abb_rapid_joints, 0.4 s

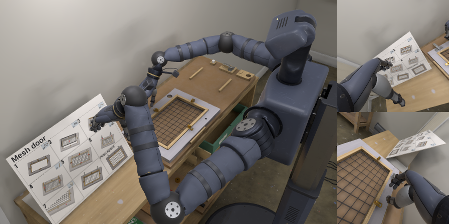R joints 84 19 -95 65 116 -54 -50, 605 5 950, 1 1 -100, 7 100 1, 25, tips 15 27 125, 24 67 125, 6 67 125, -10 40 66, -22 39 60. L joints 56 70 -21 116 73 -97 31, 482 373 1169, 0 0 -100, -100 0 0, 96, tips 15 12 123, 21 -106 124, 4 -106 125, -13 -107 122, -28 -104 102. Torso joints 724. Base. Camera -81 951 1954, 39 -64 -66, -85 -52 0
T_ROB_R: MoveAbsJ [84.1,18.8,-94.8,65.3,115.6,-54.0,-50.1], vmax, fine, tool0;
T_ROB_R: g_MoveTo 25.3;
T_ROB_R: Set_thumb [15.1,26.7,124.7];
T_ROB_R: Set_index [23.7,66.8,124.9];
T_ROB_R: Set_middle [6.2,67.3,125.4];
T_ROB_R: Set_ring [-10.0,40.1,66.2];
T_ROB_R: Set_little [-21.6,39.1,59.7];
T_ROB_L: MoveAbsJ [55.6,70.1,-20.7,115.7,72.6,-97.3,31.5], vmax, fine, tool0;
T_ROB_L: g_MoveTo 96.0;
T_ROB_L: Set_thumb [15.1,12.0,123.1];
T_ROB_L: Set_index [21.1,-105.7,124.2];
T_ROB_L: Set_middle [4.0,-106.2,125.3];
T_ROB_L: Set_ring [-12.5,-106.9,121.5];
T_ROB_L: Set_little [-28.1,-104.4,102.2];
Set_torso [724.4];
Set_base [0.0,0.0,0.0];

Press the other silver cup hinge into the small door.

T_ROB_R: MoveAbsJ [84.2,34.5,-95.0,78.6,116.0,-54.8,-52.3], vmax, fine, tool0;
T_ROB_R: g_MoveTo 25.5;
T_ROB_R: Set_thumb [15.3,26.8,124.7];
T_ROB_R: Set_middle [6.2,67.5,124.6];
T_ROB_R: Set_ring [-10.1,40.2,65.6];
T_ROB_R: Set_little [-21.4,39.1,59.9];
T_ROB_L: MoveAbsJ [55.9,70.0,-20.7,115.7,72.6,-97.5,31.4], vmax, fine, tool0;
Set_torso [723.3];
